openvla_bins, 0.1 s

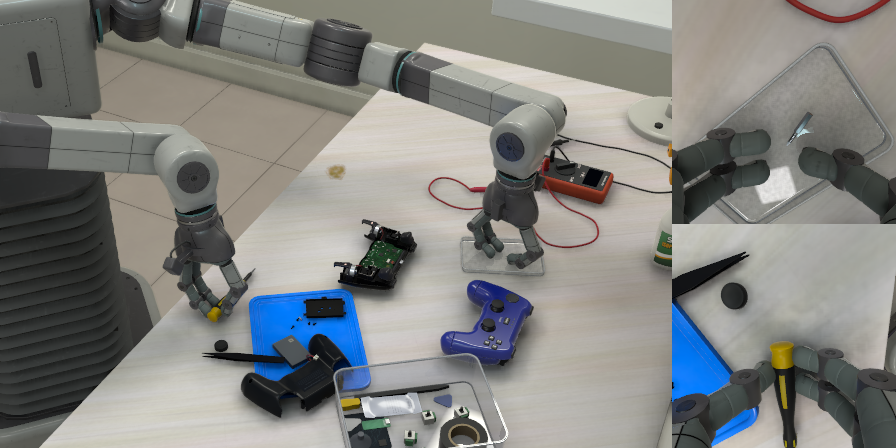R -177 122 1412, 12 85 51, -89 -14 44, 10, tips 0 -14 144, 12 13 146, -12 14 146. L 272 56 1531, -1 79 62, 70 45 -56, 18, tips 0 18 129, 12 -17 131, -12 -17 131. Camera 1738, 1 -79 -62

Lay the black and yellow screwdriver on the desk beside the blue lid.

128 128 128 128 128 128 22 128 124 129 128 131 129 128 131 129 128 123 124 128 128 128 59 128 128 128 128 128 128 128 128 128
